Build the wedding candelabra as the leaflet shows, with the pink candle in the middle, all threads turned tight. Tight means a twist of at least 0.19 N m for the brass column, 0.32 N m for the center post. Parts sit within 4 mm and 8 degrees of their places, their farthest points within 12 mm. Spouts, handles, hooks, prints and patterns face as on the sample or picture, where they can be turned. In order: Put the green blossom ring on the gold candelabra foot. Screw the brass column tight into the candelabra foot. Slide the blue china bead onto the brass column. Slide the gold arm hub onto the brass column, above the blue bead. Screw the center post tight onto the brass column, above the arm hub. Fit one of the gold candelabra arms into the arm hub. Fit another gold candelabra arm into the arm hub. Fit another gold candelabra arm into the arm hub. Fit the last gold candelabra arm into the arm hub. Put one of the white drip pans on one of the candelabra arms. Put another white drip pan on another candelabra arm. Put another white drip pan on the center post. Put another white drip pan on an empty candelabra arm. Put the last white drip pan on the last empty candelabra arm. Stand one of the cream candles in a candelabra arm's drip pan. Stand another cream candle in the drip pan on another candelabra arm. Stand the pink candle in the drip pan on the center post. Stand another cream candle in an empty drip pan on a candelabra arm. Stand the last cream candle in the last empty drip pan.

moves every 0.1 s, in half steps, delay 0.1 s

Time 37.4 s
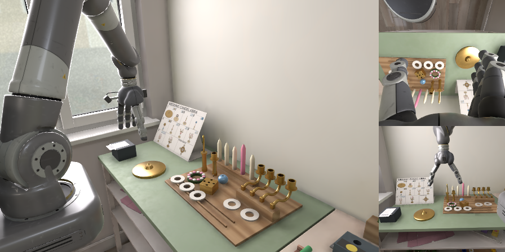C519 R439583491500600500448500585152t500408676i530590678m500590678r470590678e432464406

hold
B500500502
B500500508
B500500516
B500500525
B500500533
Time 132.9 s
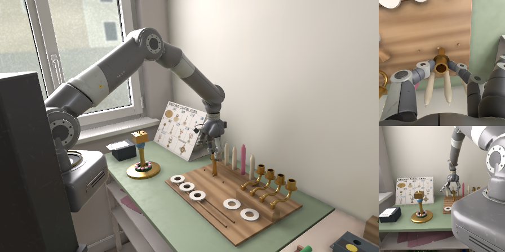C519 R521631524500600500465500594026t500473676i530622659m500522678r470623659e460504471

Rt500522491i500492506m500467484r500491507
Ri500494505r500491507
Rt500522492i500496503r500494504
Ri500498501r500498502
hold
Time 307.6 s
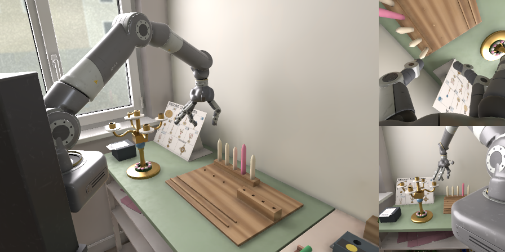C519 R512596541500600500400500505065t500447676i530624657m500535678r470625657e452492467

R582552527502514499500t500512500m500496500
R571552524502512499500t500512500m500498500
R545544519t500512500
R525534510503504497500t500503499m500494499
R510516505t500512497i500495504m500480494r500495504
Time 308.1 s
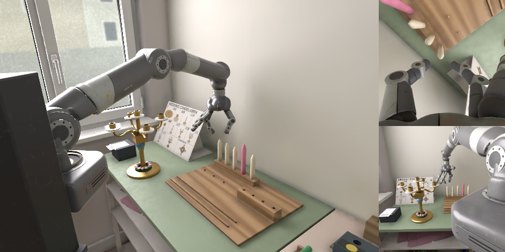C519 R530610548499600499401499515044t500463676i530624657m500530678r470625657e465519476

Rt500503499i500500499m500498499r500500501
Rt500512498i500497503m500490497r500497503
Rt500500501i500503497m500512503r500503498
R500502500
R499520498i500501499
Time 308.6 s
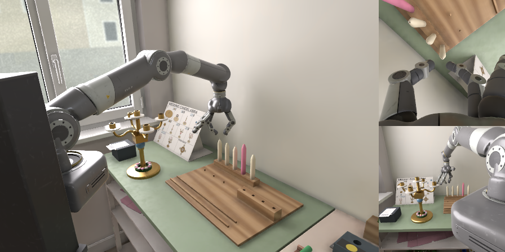C519 R530611548500600500401500516029t500470675i530623659m500523676r470624658e465521476

R497542500t500498501m500504501
R496566498i500503497
R499578498i500504496
R499576498
R500560500
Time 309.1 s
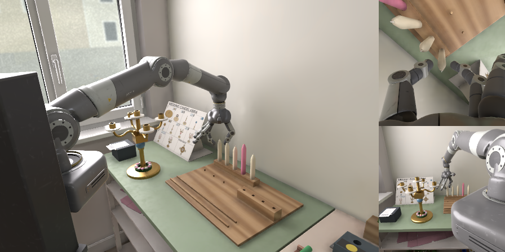C519 R530626548500600500401500516039t500468676i530621660m500530678r470625657e467526477

R500542500
R500528500
R500514500
hold
hold
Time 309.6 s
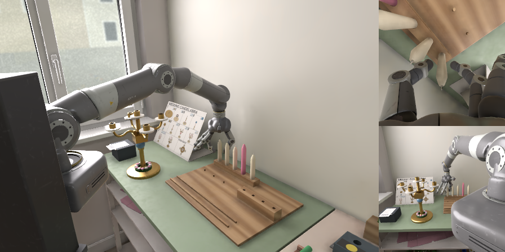C519 R530635548500600500401500516039t500468676i530621660m500530678r470625657e468532478

Rt500504500i500503497m500496500
Rt500505500m500495500
Rt500505500m500495500
Rt500505500m500495500
Rt500505500m500495500
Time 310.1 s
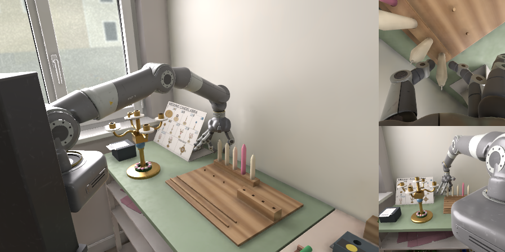C519 R530635548500600500401500516030t500472676i530620661m500525678r470625657e468532478

Rt500505500m500495500
Rt500505500m500495500
Rt500505500m500495500
Rt500502500m500499500
Rt500510496i500502498m500483493r500498502
Rt500521490i500499501m500466482r500494505
Rt500530484i500496504m500455472r500491507
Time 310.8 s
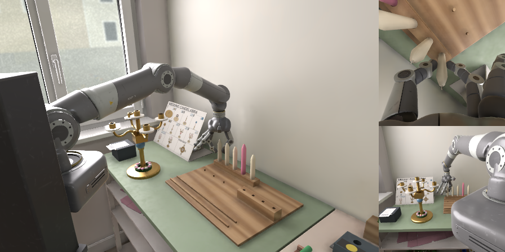C519 R530635548500600500401500516017t500479676i530620661m500519678r470625657e468532478

Rt500529485i500493505m500457474r500492506
Ri500493505m500456474r500492506
Ri500492505r500492505
Ri500492505r500492505
Ri500492505r500492505
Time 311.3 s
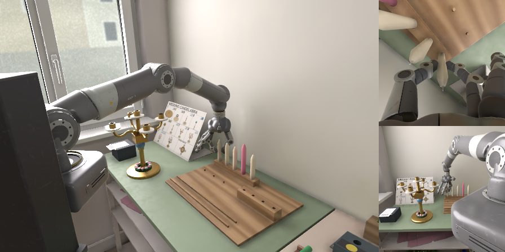C519 R530635548500600500401500516014t500481675i530611668m500518677r470612667e468532478

R500496500i500492505r500492505
R500482500r500492505
R500466500i500496502r500492504
R498456501
R498448501
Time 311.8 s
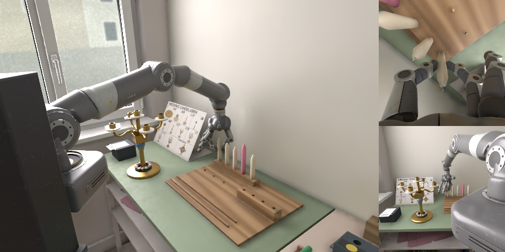C519 R530632548500600500401500516014t500481675i530600674m500518677r470600674e467530478

R497430503i500498501r500497501
R494410502
R484400503
R473400505
R458406510
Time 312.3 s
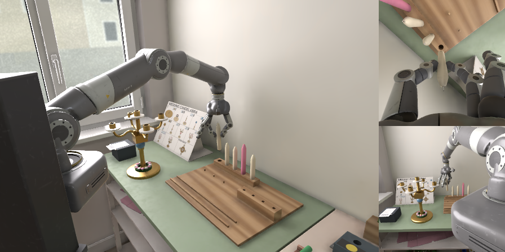C519 R528611548501600501401500516014t500481674i530598675m500518677r470595676e464518476

R445410513
R431420515
R424428515
R418436518
R416440519
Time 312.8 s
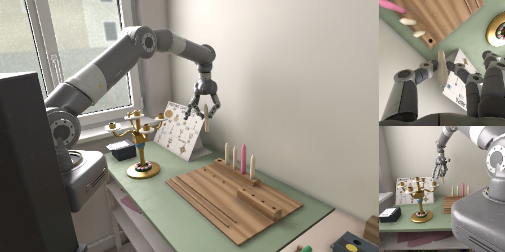C519 R512588552501600501401501516014t500481674i530598676m500518677r470595676e453500474

R415440518
R415440518
R412442517
R411446519
R409452520501500502500
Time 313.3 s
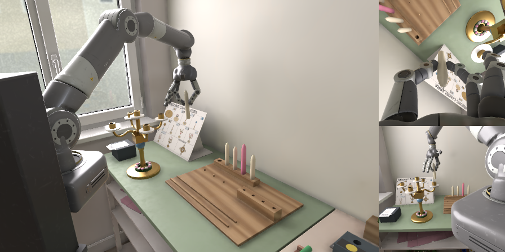C519 R488571557501600501401501516014t500481674i530598676m500518677r470595676e440487471

R408458521
R402464521
R400470522
R398478522e453488504
R398486522e454490505
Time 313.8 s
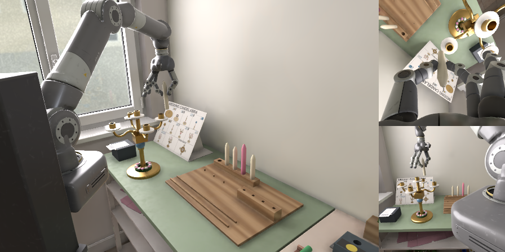C519 R462560563500600502401500516014t500481674i530598676m500518677r470595676e428480469

R396490523e460492505
R399490524501500502500e463496506
R399494524
R398496522
R405506521
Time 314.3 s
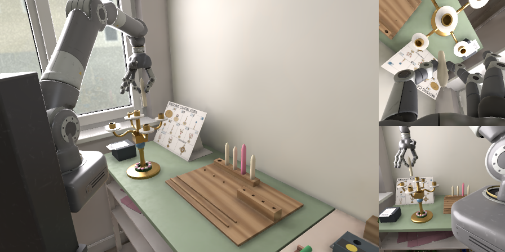C519 R434557569500600502401500516014t500481674i530598676m500518677r470595676e416479471

R418516518501498502500
R449524512
R480526504
R497518500
hold
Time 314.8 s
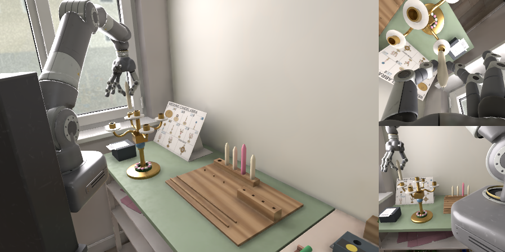C519 R416562573500600502401499515014t500481674i530598676m500518677r470595676e410480474

hold
hold
R500500500
R500502500
R500506500496500501500
R500512500494500502500
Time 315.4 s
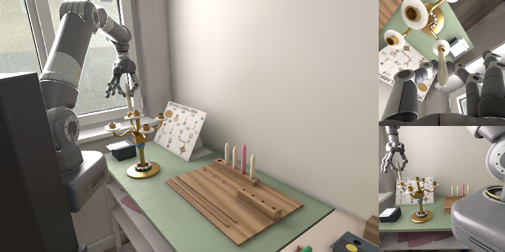C519 R416563573499600502401499515014t500481674i530598676m500518677r470595676e410480474

R501518502494500502500
R500516500
R499514498
R499510498
R502506499
